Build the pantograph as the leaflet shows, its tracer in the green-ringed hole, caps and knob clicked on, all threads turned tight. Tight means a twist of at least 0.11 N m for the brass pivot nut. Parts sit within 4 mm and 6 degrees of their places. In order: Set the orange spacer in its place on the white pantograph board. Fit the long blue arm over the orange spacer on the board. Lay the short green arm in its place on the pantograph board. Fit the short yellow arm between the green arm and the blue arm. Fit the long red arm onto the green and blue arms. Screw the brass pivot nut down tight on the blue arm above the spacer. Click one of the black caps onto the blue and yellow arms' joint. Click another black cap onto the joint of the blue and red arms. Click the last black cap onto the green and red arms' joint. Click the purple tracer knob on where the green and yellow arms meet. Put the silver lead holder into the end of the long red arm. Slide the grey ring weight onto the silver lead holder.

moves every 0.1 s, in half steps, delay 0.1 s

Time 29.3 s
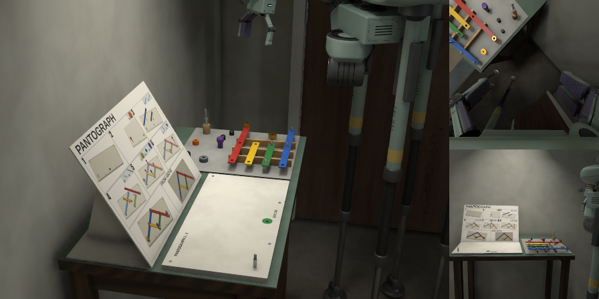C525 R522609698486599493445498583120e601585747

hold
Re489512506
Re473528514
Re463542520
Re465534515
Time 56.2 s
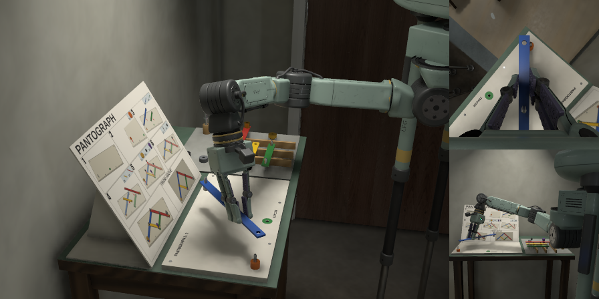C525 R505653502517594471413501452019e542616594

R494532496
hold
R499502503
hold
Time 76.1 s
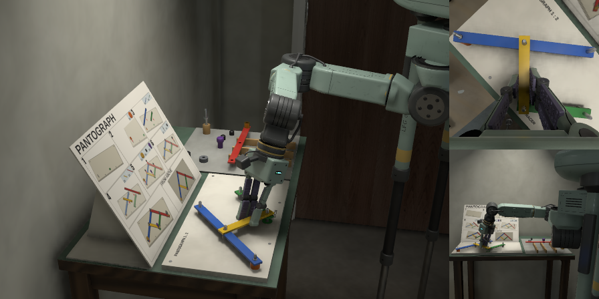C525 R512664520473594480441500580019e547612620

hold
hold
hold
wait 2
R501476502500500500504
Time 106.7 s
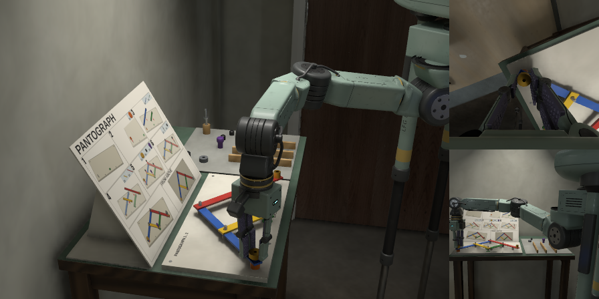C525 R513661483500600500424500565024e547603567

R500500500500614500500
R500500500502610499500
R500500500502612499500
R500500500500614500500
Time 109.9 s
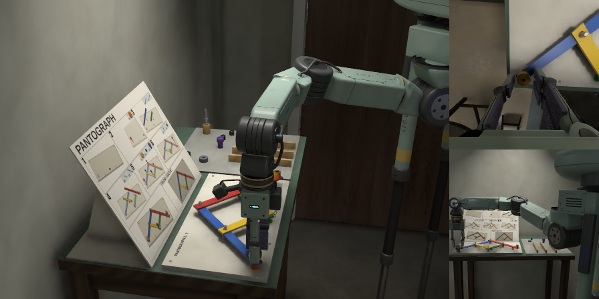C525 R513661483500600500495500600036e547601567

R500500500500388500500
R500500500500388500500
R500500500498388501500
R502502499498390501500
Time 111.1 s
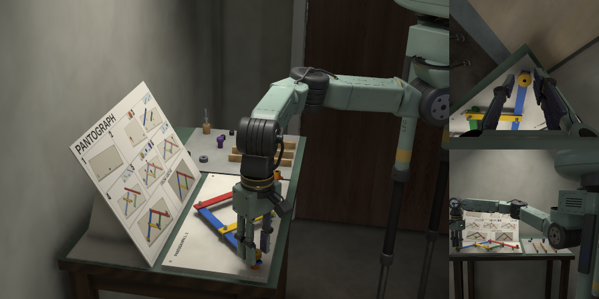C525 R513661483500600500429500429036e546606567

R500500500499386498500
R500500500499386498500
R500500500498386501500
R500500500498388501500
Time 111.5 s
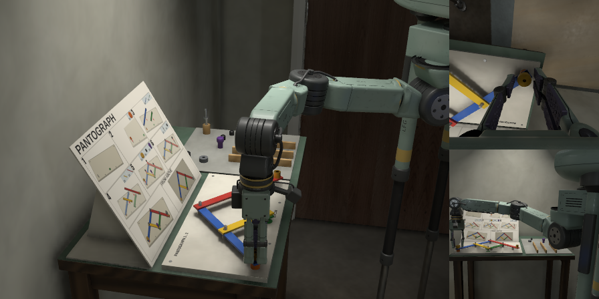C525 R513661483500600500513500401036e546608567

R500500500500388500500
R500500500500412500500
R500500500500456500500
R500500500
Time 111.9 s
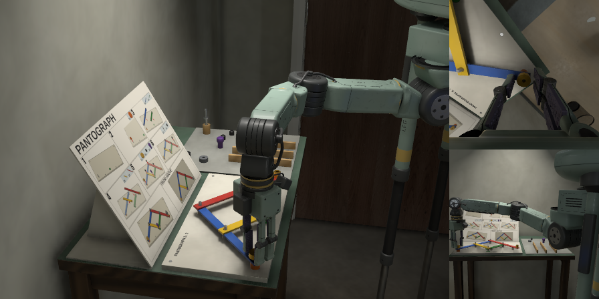C525 R513661483500600500566500425036e546608567

hold
hold
R500500500500500500464
hold
hold
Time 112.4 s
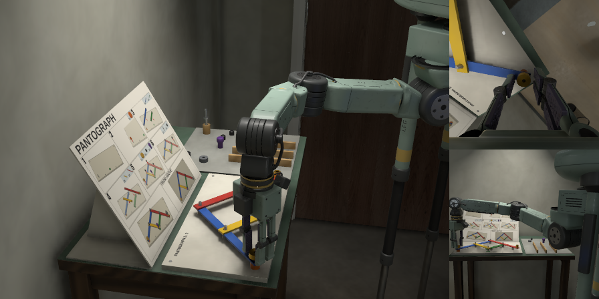C525 R513661483500600500567500426035e546608567

hold
hold
hold
hold
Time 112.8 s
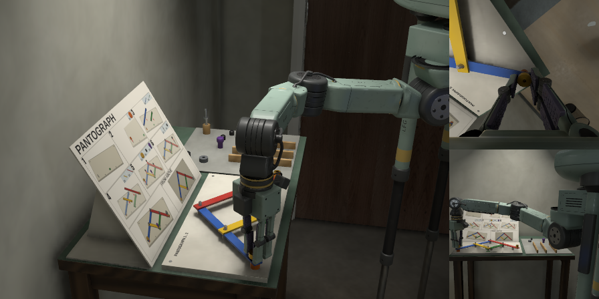C525 R513661483500600500567500426025e546608567

hold
R502500499500524500500
R502500499500566500500
R502500499500598500500
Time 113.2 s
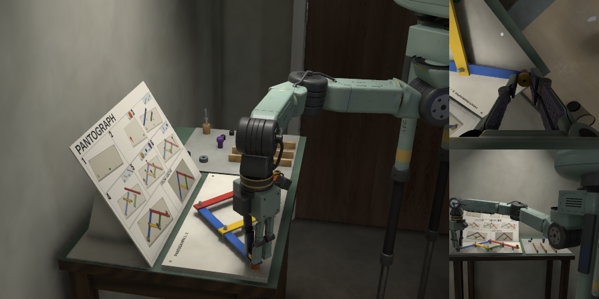C525 R513661483500600500558500418024e546608567

R502500499500612500500
R502500499500614500500
R502500499500614500500
R500500500502614499500
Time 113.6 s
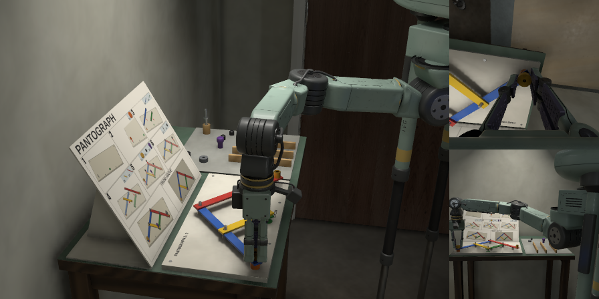C525 R513661483500600500474500403024e546607567

R500500500502614499500
R500500500502614499500
R500500500500614500500
R500500500500612500500
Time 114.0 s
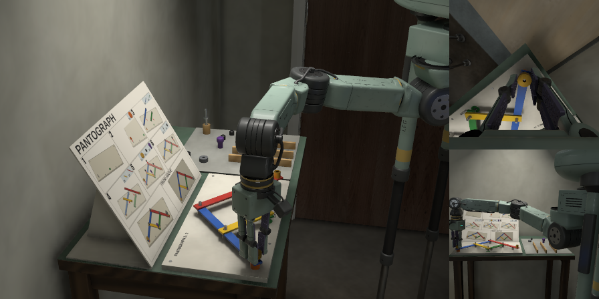C525 R513661483500600500418500443024e546606567

R500500500502614499500
R500500500502614499500
R500500500500614500500
R500500500500612500500
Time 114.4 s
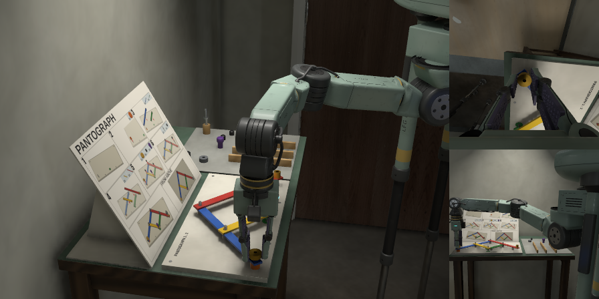C525 R513661483500600500402500521024e547604567

R500500500502614499500
R501500502502612499500
R501500502500612500500
R501500502500612500500
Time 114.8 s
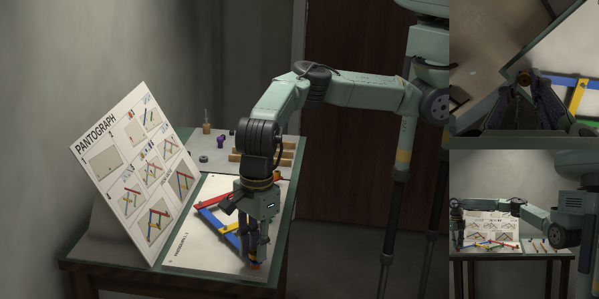C525 R513661483500600500447500585024e547602567

R501500502502614499500
R503500501502612499500
R503500501502612499500e501498497
R503500501501612497500
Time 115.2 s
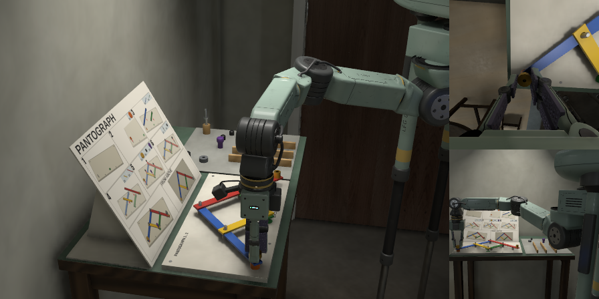C525 R513661483499600499525501597024e547600567

R503500501501612497500
R503500501502612499500
R503500501502614499500
R502498499501586497500
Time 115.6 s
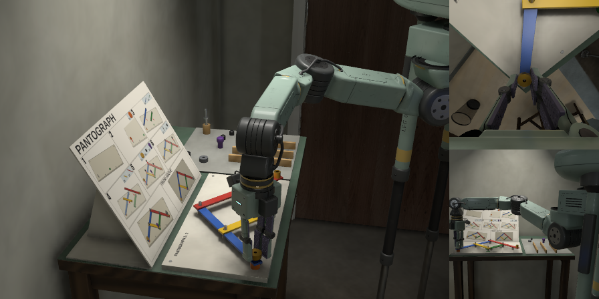C525 R513661483499600500587501549024e548599567

R502498499501546497500
hold
hold
R502498499500500500512
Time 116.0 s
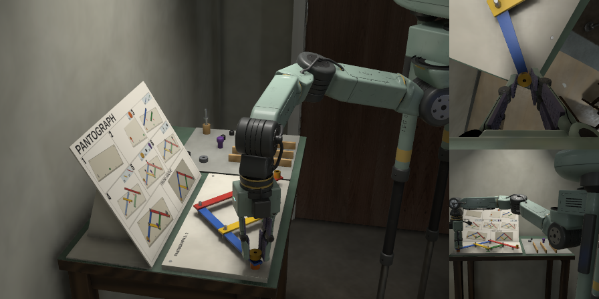C525 R513661483500600500598500521024e548598566

hold
hold
hold
R500502500499492498500
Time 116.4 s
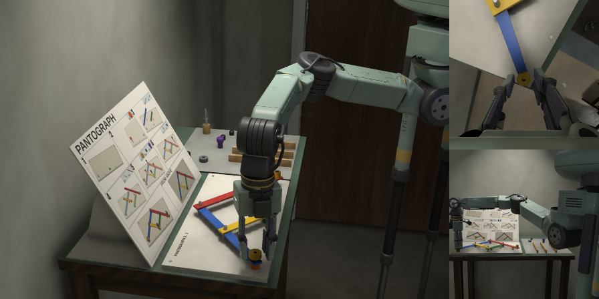C525 R513661483499600500598501521036e548597566

R500502500499454498500
R501500502500414500500
R500500500498392501500
R500500500498388501500
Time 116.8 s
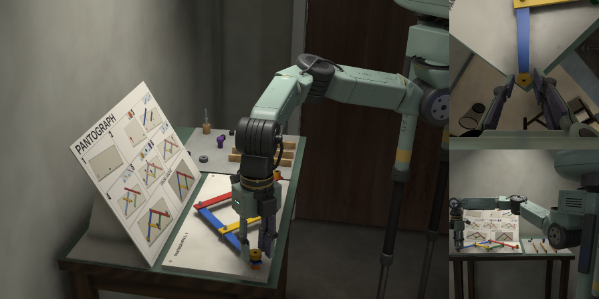C525 R513661483500600500582500557036e548599566

R498500501500386500500
R500500500500388500500
R502500499500388500500
R500500500498386501500
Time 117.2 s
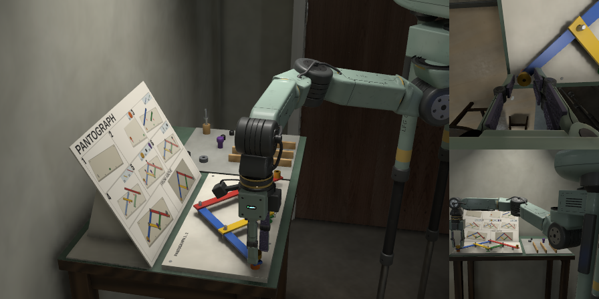C525 R513661483500600500515500599036e547601567

R500500500498388501500
R500500500500388500500
R502502499500386500500
R500502500500388500500
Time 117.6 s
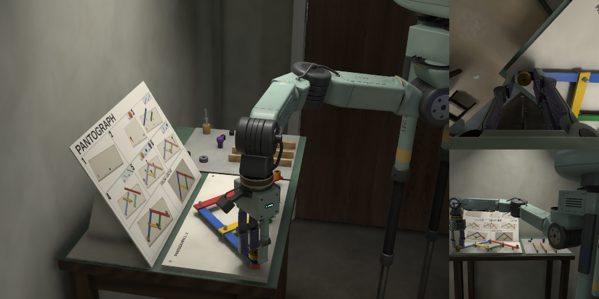C525 R513661483500600500439500580036e547603567

R500500500498388501500
R500498500498388501500
R500500500500386500500
R500500500500386500500
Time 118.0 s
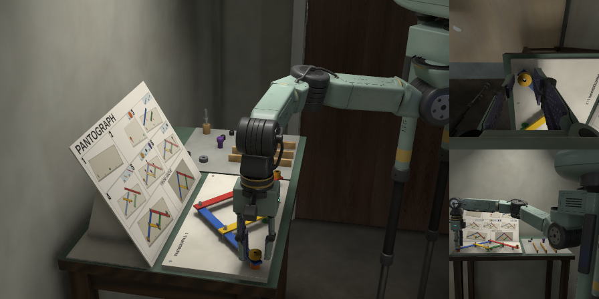C525 R513661483500600500401500512036e546605567

R500500500500386500500
R500500500500388500500
R500500500500388500500
R500500500500388500500
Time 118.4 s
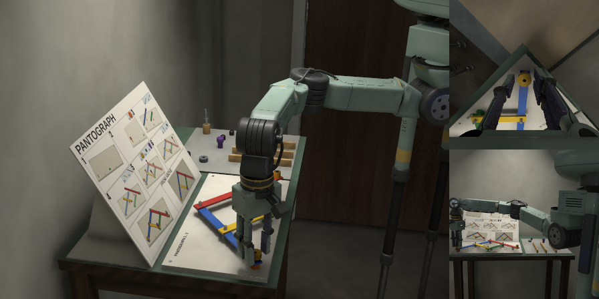C525 R513661483500600500423500436036e546606567

R500500500498388501500
R500500500497388499500
R500502500500388500500
R500500500500388500500
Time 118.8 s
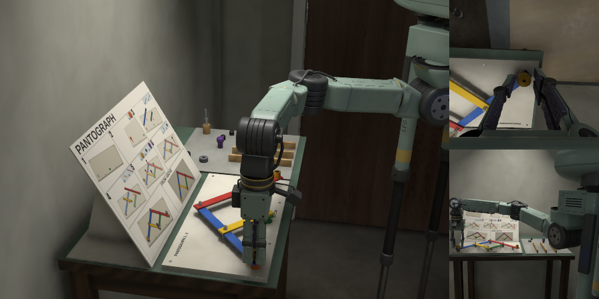C525 R513661483500600500504500400036e546608567

R500500500500390500500
R500500500500396500500
R500500500500432500500
hold
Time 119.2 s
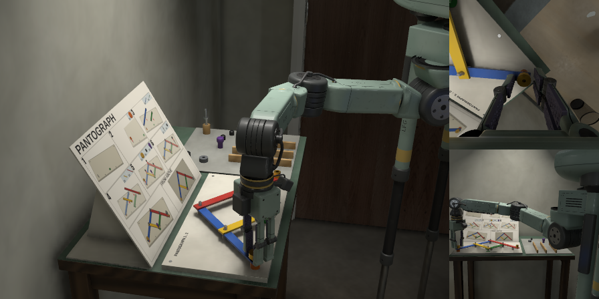C525 R513661483500600500566500425036e546609567

R500500500500496500500
hold
hold
R500500500500500500464
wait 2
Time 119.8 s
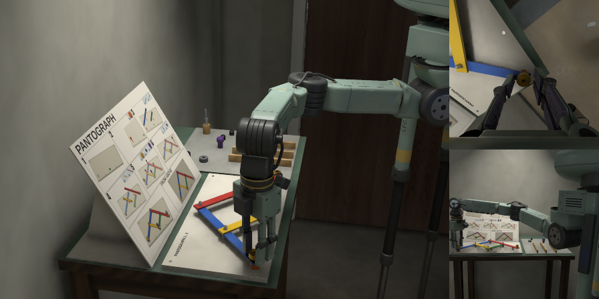C525 R513661483500600500567500426036e546609567

hold
hold
hold
hold
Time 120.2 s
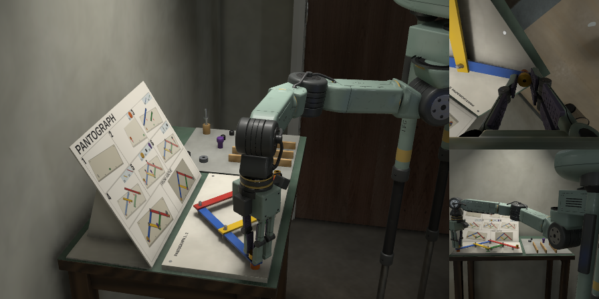C525 R513661483500600500567500426025e546609567

hold
R502500499500508500500
R501500497500546500500
R501500497500586500500
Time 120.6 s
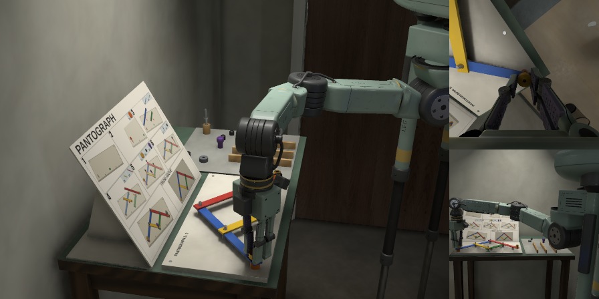C525 R513661483500600500566500425024e546609567

R501500497500608500500
R501500497500612500500
R501500497500614500500
R499500498500614500500
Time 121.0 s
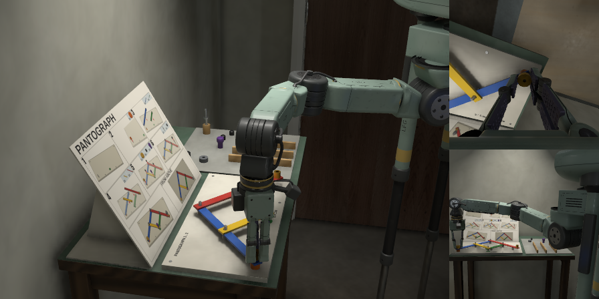C525 R513661483500600500503500400024e546608567

R499500498502614499500
R500500500502614499500
R500500500502614499500
R500500500502614499500
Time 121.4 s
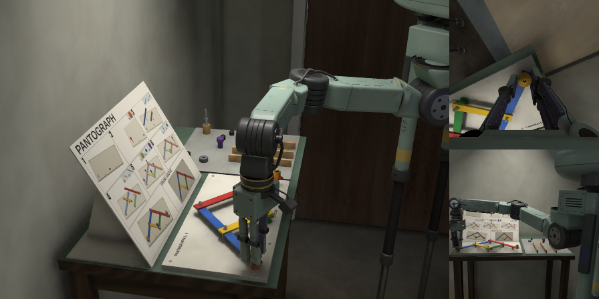C525 R513661483500600500431500428024e546607567

R500500500502612499500
R500500500502612499500
R500500500502614499500
R500500500502612499500
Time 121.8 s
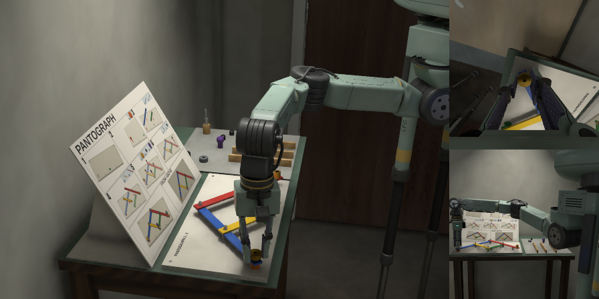C525 R513661483500600500400500502024e546605567

R501500502500612500500
R501500502500610500500
R501500502502614499500
R501500502501614497500
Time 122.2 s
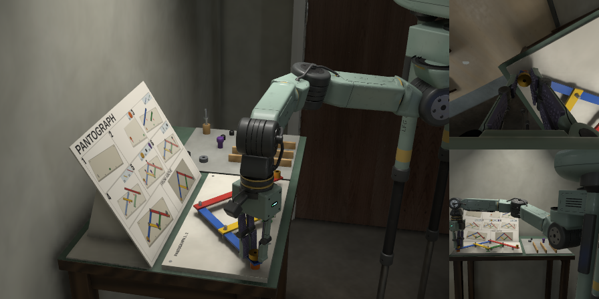C525 R513661483500600499431500572024e547603567

R501500502501614497500
R503500501502612499500
R503500501502610499500
R503500501502614499500
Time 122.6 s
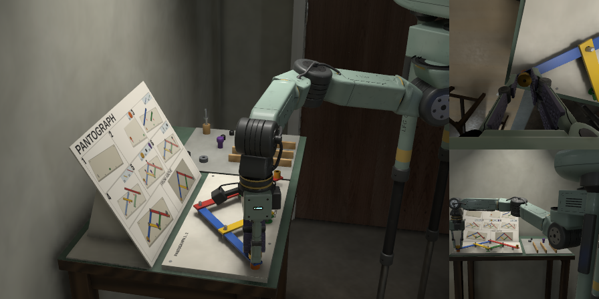C525 R513661483500600500515501599024e547601567

R503500501502612499500
R503500501502614499500
R502500499501612497500
R502498499501604497500
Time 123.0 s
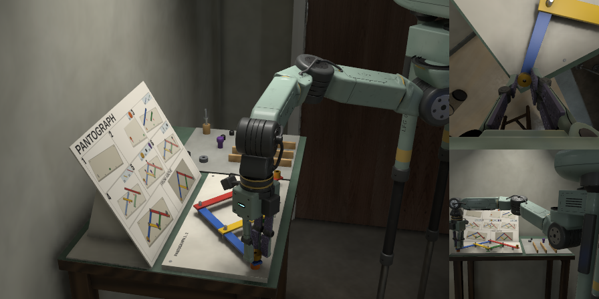C525 R513661483499600500576501565024e548599567

R502498499502570499500
hold
hold
hold
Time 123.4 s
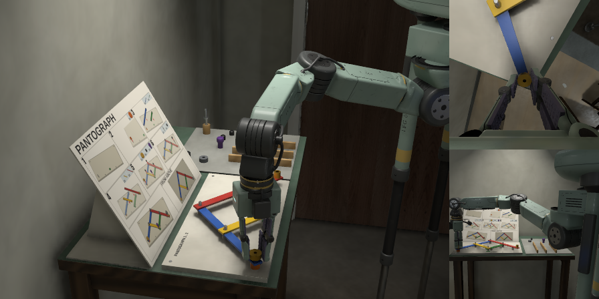C525 R513661483499600500598501521024e549597566

R502498499499500498512
hold
hold
hold
